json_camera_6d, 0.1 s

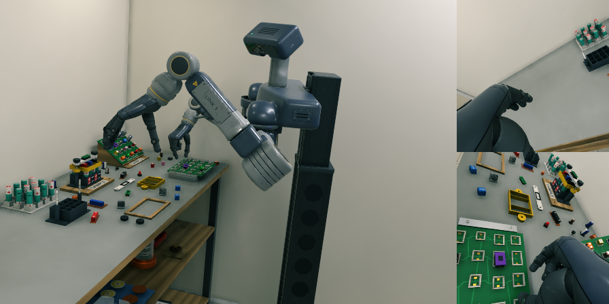R -205 14 2128, 3 98 20, -73 16 -67, 20, tips 15 22 124, 15 71 125, 6 43 71, -10 41 63, -22 39 57. L -234 -16 1210, -9 96 26, 100 9 -2, 96, tips 15 12 123, 21 -106 124, 4 -106 125, -13 -107 122, -28 -104 102. Base. Camera 650, 9 -96 -26
{"right": {"position": [-0.205, 0.014, 2.128], "rotation": [0.687, 0.121, -0.717, -0.726, 0.161, -0.668], "gripper": 0.020, "thumb": [0.015, 0.022, 0.124], "index": [0.015, 0.071, 0.125], "middle": [0.006, 0.043, 0.071], "ring": [-0.010, 0.041, 0.063], "little": [-0.022, 0.039, 0.057]}, "left": {"position": [-0.234, -0.016, 1.210], "rotation": [0.046, -0.258, 0.965, 0.995, 0.094, -0.022], "gripper": 0.096, "thumb": [0.015, 0.012, 0.123], "index": [0.021, -0.106, 0.124], "middle": [0.004, -0.106, 0.125], "ring": [-0.013, -0.107, 0.122], "little": [-0.028, -0.104, 0.102]}, "base": [0.000, 0.000, 0.000]}

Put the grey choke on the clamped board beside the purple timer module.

{"right": {"position": [-0.220, 0.004, 2.162], "rotation": [0.415, 0.180, -0.892, -0.910, 0.068, -0.409], "gripper": 0.020, "thumb": [0.016, 0.022, 0.125], "index": [0.015, 0.071, 0.125], "middle": [0.006, 0.043, 0.073], "ring": [-0.010, 0.041, 0.065], "little": [-0.022, 0.040, 0.059]}, "left": {"position": [-0.234, -0.016, 1.210], "rotation": [0.046, -0.258, 0.965, 0.995, 0.095, -0.022], "gripper": 0.096, "thumb": [0.015, 0.012, 0.123], "index": [0.021, -0.106, 0.124], "middle": [0.004, -0.106, 0.125], "ring": [-0.013, -0.107, 0.122], "little": [-0.028, -0.104, 0.102]}, "base": [0.000, 0.000, 0.000]}
